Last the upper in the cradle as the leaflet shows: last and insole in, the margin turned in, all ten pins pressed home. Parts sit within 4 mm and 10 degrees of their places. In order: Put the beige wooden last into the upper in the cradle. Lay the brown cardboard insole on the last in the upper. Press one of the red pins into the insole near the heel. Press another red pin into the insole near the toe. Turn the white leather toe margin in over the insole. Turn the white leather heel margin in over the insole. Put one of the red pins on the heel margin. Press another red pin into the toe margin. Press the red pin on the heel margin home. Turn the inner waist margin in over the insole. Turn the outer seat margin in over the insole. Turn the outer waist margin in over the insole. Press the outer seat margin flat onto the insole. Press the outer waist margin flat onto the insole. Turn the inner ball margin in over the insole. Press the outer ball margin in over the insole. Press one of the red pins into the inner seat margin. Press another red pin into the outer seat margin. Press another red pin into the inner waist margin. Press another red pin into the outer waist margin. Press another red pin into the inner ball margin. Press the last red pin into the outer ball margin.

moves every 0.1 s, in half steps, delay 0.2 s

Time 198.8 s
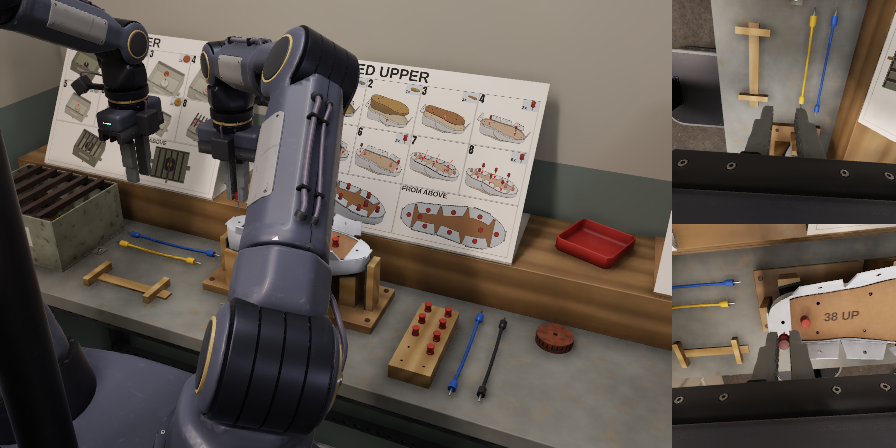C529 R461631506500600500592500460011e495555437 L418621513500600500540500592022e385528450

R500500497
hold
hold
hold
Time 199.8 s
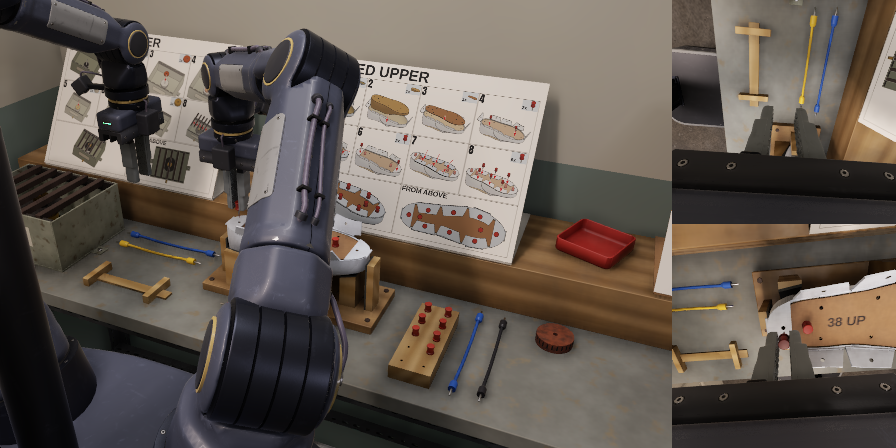C529 R461632505500600500592500460011e495555437 L418621513500600500540500592022e385528450

R499516498
R500522497
R500520497
R502512496
R502504499
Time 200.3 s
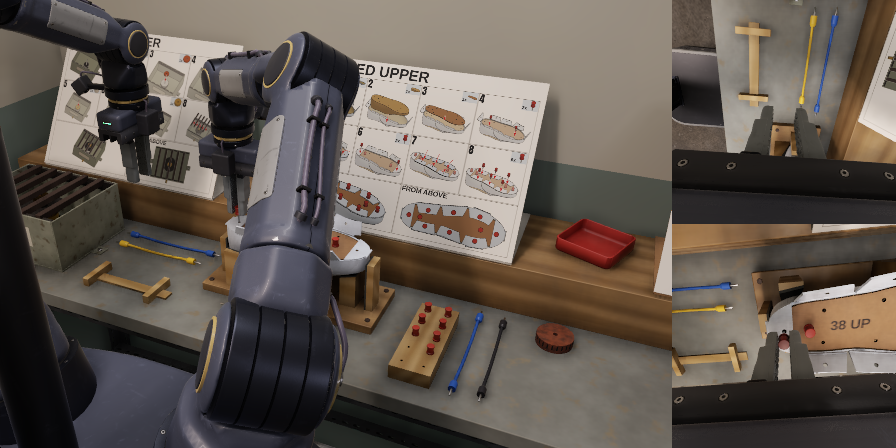C529 R461636506500600500592500460011e495556438 L418621513500600500540500592022e385528450

hold
R500498497
hold
R500502497
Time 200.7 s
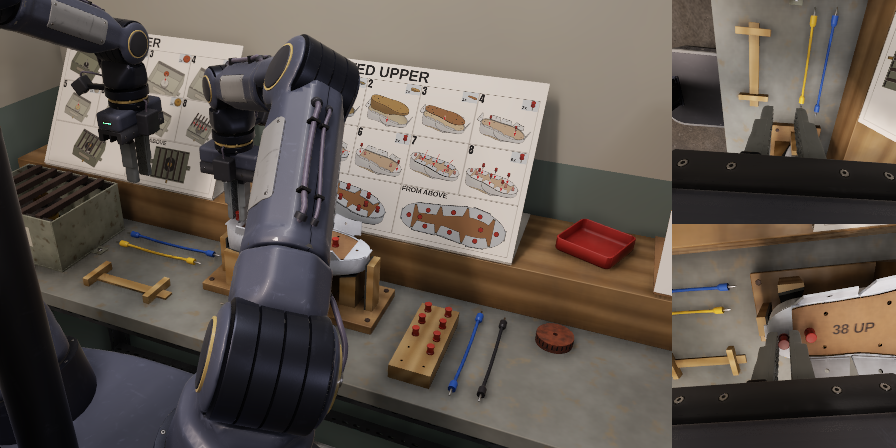C529 R461637506500600500592500460011e495556438 L418621513500600500540500592022e385528450

R500506497500500500511
R502506499
hold
hold
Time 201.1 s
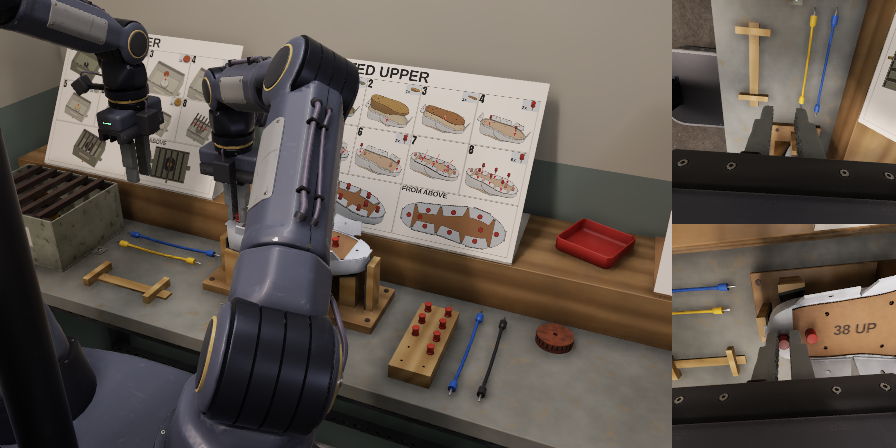C529 R461638506500600500592500460011e495557438 L418621513500600500540500592022e385528450

hold
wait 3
R502484496
R504466495 L503498498
R518448484 L514500495
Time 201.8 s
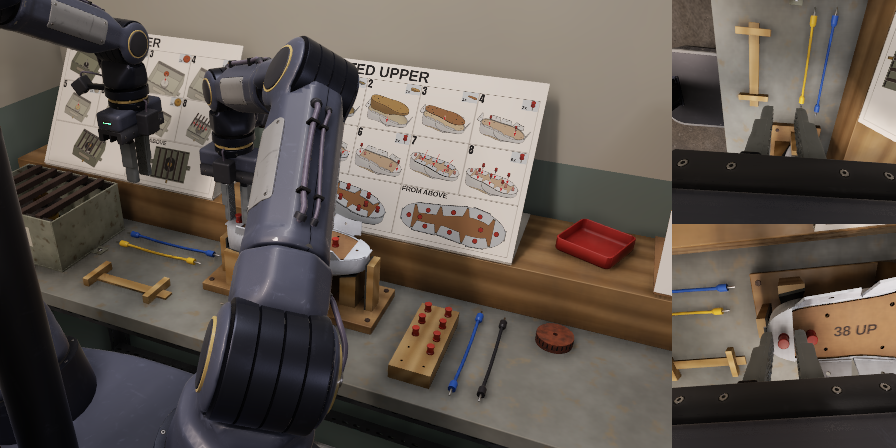C529 R461638506500600500592500460022e495556438 L418621513500600500540500592022e385528450

R536442471 L530500493e522500506
R560462454e556458462 L555504487
R578484441 L580506484
R588498434 L593508482
